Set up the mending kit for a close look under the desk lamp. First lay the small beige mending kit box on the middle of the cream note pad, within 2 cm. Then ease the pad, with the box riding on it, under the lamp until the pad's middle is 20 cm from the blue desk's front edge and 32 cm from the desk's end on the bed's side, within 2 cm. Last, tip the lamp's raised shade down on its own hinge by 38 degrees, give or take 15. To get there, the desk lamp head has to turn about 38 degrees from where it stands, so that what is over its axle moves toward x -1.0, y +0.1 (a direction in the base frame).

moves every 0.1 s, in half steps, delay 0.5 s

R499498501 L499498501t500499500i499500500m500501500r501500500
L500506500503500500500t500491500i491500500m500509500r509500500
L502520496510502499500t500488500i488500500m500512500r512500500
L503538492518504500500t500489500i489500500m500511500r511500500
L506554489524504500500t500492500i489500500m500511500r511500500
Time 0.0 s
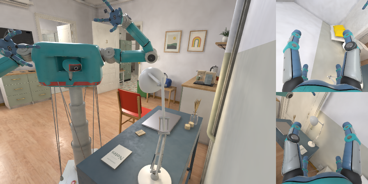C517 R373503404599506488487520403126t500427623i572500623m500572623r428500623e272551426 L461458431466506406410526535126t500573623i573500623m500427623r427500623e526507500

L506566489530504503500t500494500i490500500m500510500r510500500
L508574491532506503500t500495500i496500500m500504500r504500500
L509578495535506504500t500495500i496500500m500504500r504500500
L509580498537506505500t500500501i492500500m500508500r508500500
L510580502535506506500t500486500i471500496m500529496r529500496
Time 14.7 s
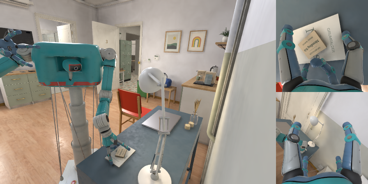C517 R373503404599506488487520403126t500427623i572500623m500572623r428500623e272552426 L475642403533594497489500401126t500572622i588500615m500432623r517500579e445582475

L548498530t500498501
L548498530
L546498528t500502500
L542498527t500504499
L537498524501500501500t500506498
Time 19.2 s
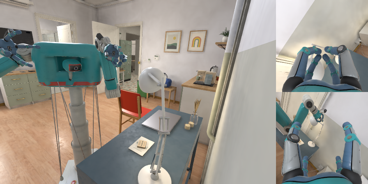C517 R373503404599506488487520403126t500427623i572500623m500572623r428500623e272552426 L487509395552533421417499445026t500521622i518500621m500482621r483500621e466562449

L544492538497506497500
L528494526499504499500
L513496512
hold
hold
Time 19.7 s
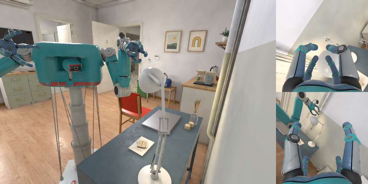C517 R373503404599506488487520403126t500427623i572500623m500572623r428500623e272551426 L507505411544527414411500454034t500523623i523500623m500476623r477500623e479562456

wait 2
L503504497
L506512492
L510522484
L511526479
L510524481
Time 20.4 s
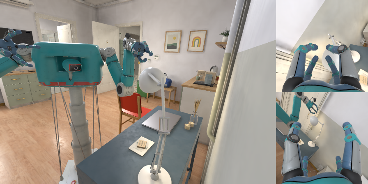C517 R373503404599506488487520403126t500427623i572500623m500572623r428500623e272551426 L511504415543526413410500456034t500523623i523500623m500476623r477500623e482562457

L509520486
L506522498
L501528510
L500536516
L502544517r498500501
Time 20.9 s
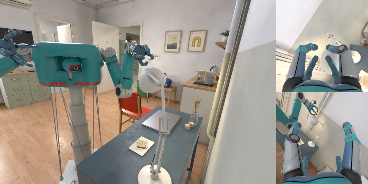C517 R373503404599506488487520403126t500427623i572500623m500572623r428500623e272551426 L513510410543526414410500456034t500523623i523500623m500476623r477500623e478567461

L500552516r497500501
L499556511
L501558504r496500501
L503558500
L503556497r495500501
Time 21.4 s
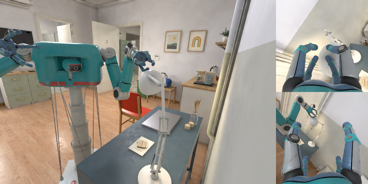C517 R373503404599506488487520403126t500427623i572500623m500572623r428500623e272551426 L514518411543526413410500456034t500523623i523500623m500476623r478500623e472575468

L502550493
L501542492
L501534492r496500502
L500518494
Lr496500502
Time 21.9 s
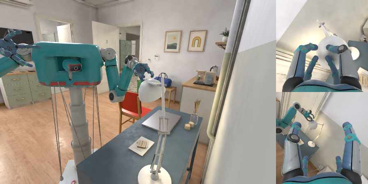C517 R373503404599506488487520403126t500427623i572500623m500572623r428500623e272551426 L514535413543526414410500456034t500523623i523500623m500476623r478500623e461583481

hold
hold
L502488506t500508500i508500500m500492500r488500500
L505474514t500517500i517500500m500484500r478500499
L506460524t500524500i524500500m500476500r475500499
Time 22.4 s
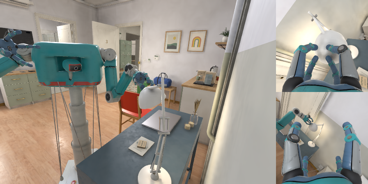C517 R373503404599506488487520403126t500427623i572500623m500572623r428500623e272551426 L515544411543526414410500455034t500523623i523500623m500476623r476500623e456585485

L508450533t500526500i527500500m500473500r475500499
L509442537t500527500i529500500m500471500r476500500e559484488
L512436540t500524500i528500499m500472499r476500499e587480508
L515444535497498497500e630474577
L509466522499500499500t500509499r491500499e658456646
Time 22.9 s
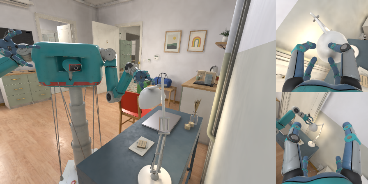C517 R373503404599506488487520403126t500427623i572500623m500572623r428500623e272551426 L515539414543526414410500456062t500538624i537500624m500464624r459500624e459585484

L502478517e654422662
L499482514e630392647
L496482511501502501500e599384618
L497482508e570392585
L500486506499502501500e535432549
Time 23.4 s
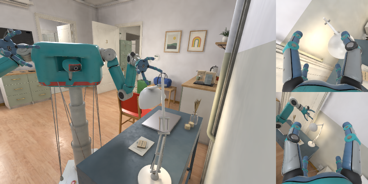C517 R373503404599506488487520403126t500427623i572500623m500572623r428500623e272552426 L519525422544525414411501455126t500571624i572500623m500428623r428500623e489577499

hold
hold
hold
hold
hold
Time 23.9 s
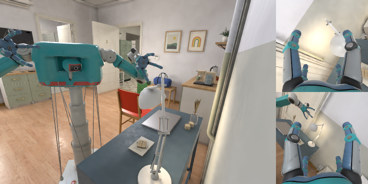C517 R373503404599506488487520403126t500427623i572500623m500572623r428500623e272552426 L518521425543526414411500455126t500573623i573500623m500427623r427500623e513551527

hold
hold
hold
hold
hold
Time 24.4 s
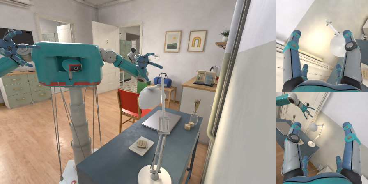C517 R373503404599506488487520403126t500427623i572500623m500572623r428500623e272552426 L519521425543526413410500456126t500573623i573500623m500427623r427500623e513551527

hold
hold
hold
hold
hold
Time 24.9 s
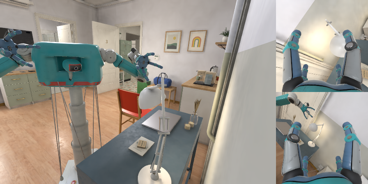C517 R373503404599506488487520403126t500427623i572500623m500572623r428500623e272552426 L519521425543526413410500456126t500573623i573500623m500427623r427500623e513551527

done
